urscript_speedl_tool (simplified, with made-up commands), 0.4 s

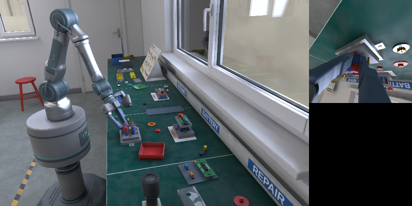R -182 576 1071, 51 75 -42, 66 -3 75, 21. Base. Camera 629, -2 39 92, 100 5 0

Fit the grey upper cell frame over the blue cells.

speedl(in_tool([-0.048, 0.005, -0.057, 0.00, 0.00, 0.00]), a=5)
rq_move(194)
set_base([0.000, 0.000, 0.000])
